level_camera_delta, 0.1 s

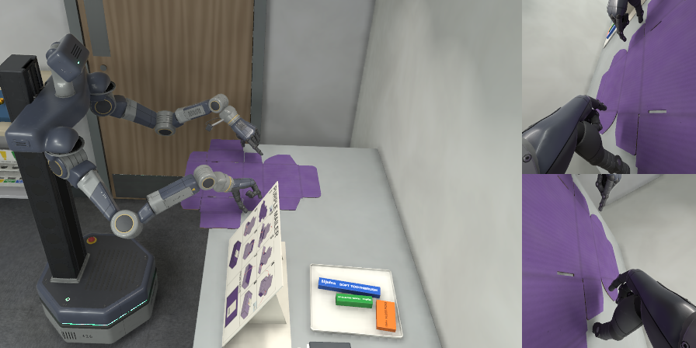R 15 1172 1397, 50 85 -15, 62 -23 75, 44, tips 17 6 124, 15 87 125, 6 44 74, -10 40 65, -21 39 59. L 8 1159 1730, 40 91 11, -62 18 76, 74, tips 17 14 121, 15 -105 124, 6 -43 75, -10 -40 66, -21 -39 59. Base. Camera 2001, 2 60 80, 100 -4 0

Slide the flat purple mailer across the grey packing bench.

R513499491502501500469t499522498i501479497m500500497r500500497l501500497 L470496462497504516498t497498502i500500500m500500500l500500500 B500500500
